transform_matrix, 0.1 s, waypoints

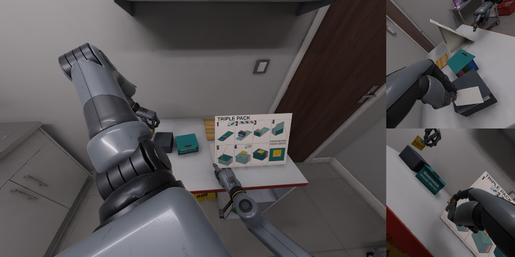R 384 255 50, 27 46 -85, 20 83 51, 0, tips 36 77 95, 29 110 120, 6 40 65, -13 37 59. L 205 675 157, 8 -5 -100, -87 49 -10, 0, tips 16 -40 123, 24 -50 125, 6 -56 123, -13 -41 58. Base. Head 57 43. Camera 94 68 673, 40 62 -68, 84 -55 0
right matrix: -0.941 0.202 0.273 0.384 0.311 0.834 0.456 0.255 -0.135 0.514 -0.847 0.050; gripper: 0.000; thumb: 0.036 0.077 0.095; index: 0.029 0.110 0.120; middle: 0.006 0.040 0.065; ring: -0.013 0.037 0.059
left matrix: -0.489 -0.869 0.080 0.205 -0.872 0.486 -0.053 0.675 0.007 -0.095 -0.995 0.157; gripper: 0.000; thumb: 0.016 -0.040 0.123; index: 0.024 -0.050 0.125; middle: 0.006 -0.056 0.123; ring: -0.013 -0.041 0.058
base: 0.000 0.000 0.000
head: 0.990 0.745

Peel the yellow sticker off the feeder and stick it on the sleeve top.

right matrix: -0.938 0.210 0.277 0.385 0.320 0.835 0.448 0.256 -0.137 0.508 -0.850 0.050; thumb: 0.036 0.078 0.095; index: 0.030 0.110 0.120; ring: -0.013 0.037 0.060
left matrix: -0.490 -0.868 0.080 0.208 -0.872 0.486 -0.058 0.675 0.012 -0.098 -0.995 0.153; thumb: 0.019 -0.053 0.118; index: 0.023 -0.041 0.122; middle: 0.006 -0.053 0.121; ring: -0.013 -0.042 0.057
base: 0.000 0.000 -0.001
head: 0.978 0.745
